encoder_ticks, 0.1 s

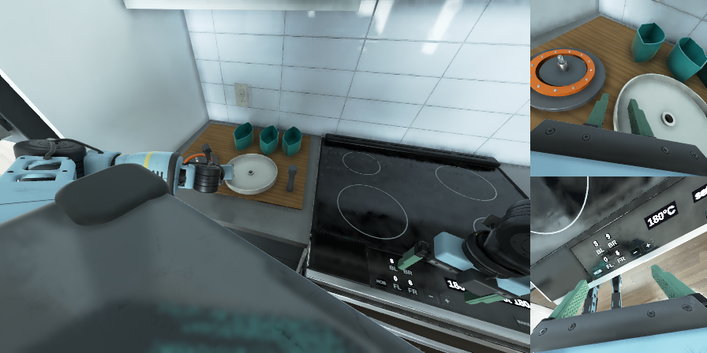R joints 70 45 -60 120 76 -107 68, 380 -206 1015, 0 0 -100, 0 -100 0, 110. L joints 60 77 -80 123 8 -74 -78, 446 461 962, 69 45 -57, 55 -83 1, 35. Torso joints 510. Base. Head 32 45. Camera 93 43 1437, 60 37 -71, 53 -85 0
2845,2561,1365,3416,2912,834,2817,110,2736,2921,1134,3451,2143,1206,1164,35,510,0,0,2048,2411,2560

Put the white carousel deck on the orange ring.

2845,2562,1365,3416,2912,834,2817,110,2719,2907,1129,3419,2123,1229,1180,35,510,0,0,2048,2410,2559
